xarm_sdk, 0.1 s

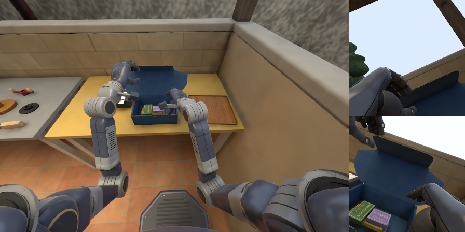R 544 6 161, 38 37 -85, 91 -1 40, 96, tips 15 -12 123, 21 102 125, 4 106 125, -12 107 121, -27 102 104. L 598 146 295, 78 -29 -56, -59 -2 -81, 26, tips 15 -26 124, 21 -67 125, 4 -67 126, -12 -69 121, -27 -70 109. Base. Head -2 50. Camera 110 -3 582, 64 -3 -77, -4 -100 0
right.set_servo_cartesian([544.1, 5.8, 160.8, 154.6, -19.8, 98.6])
right.set_gripper_position(850)
right.move_thumb(14.8, -12.0, 122.8)
right.move_index(20.5, 102.1, 125.3)
right.move_middle(4.1, 106.4, 125.5)
right.move_ring(-12.2, 106.8, 121.5)
right.move_little(-27.5, 102.0, 103.5)
left.set_servo_cartesian([597.9, 146.0, 295.0, -124.5, -10.9, -103.2])
left.set_gripper_position(228)
left.move_thumb(14.9, -26.3, 124.5)
left.move_index(20.7, -67.1, 125.4)
left.move_middle(3.9, -67.0, 125.6)
left.move_ring(-12.3, -68.6, 121.0)
left.move_little(-27.3, -70.1, 109.1)
base.move(0.0, 0.0, 0.0)
head.move(-2.5, 50.4)

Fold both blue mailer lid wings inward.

right.set_servo_cartesian([546.8, 3.1, 164.2, 154.8, -20.1, 98.5])
right.set_gripper_position(762)
right.move_thumb(14.8, 1.5, 124.8)
right.move_index(20.5, 96.1, 125.3)
right.move_middle(4.1, 98.4, 125.5)
right.move_ring(-12.2, 98.3, 121.5)
right.move_little(-27.5, 94.5, 107.0)
left.set_servo_cartesian([601.6, 152.6, 298.2, -125.4, -12.1, -103.2])
left.set_gripper_position(227)
left.move_thumb(15.0, -26.4, 124.5)
left.move_middle(3.8, -67.7, 125.3)
left.move_ring(-12.4, -68.5, 121.1)
left.move_little(-27.3, -70.2, 109.1)
head.move(-2.6, 50.4)
